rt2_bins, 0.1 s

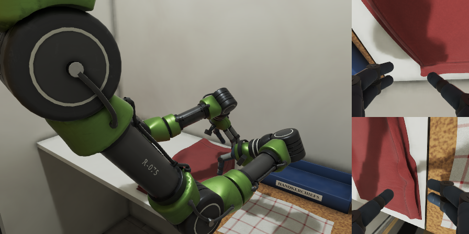R 570 15 91, -16 42 -89, 38 -81 -45, 51, tips 0 -34 146, 12 33 147, -12 34 147. L 740 225 92, 41 -4 -91, -6 99 -8, 51, tips 0 35 145, 12 -34 147, -12 -34 147. Base. Camera 48 -574 588, 46 82 -34, 87 -49 -1

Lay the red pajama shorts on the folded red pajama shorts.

0 129 131 129 126 127 127 147 128 127 128 128 129 128 128 129 128 120 133 129 127 131 132 148 128 128 128 128 128 128 128 128 128 128 128 128
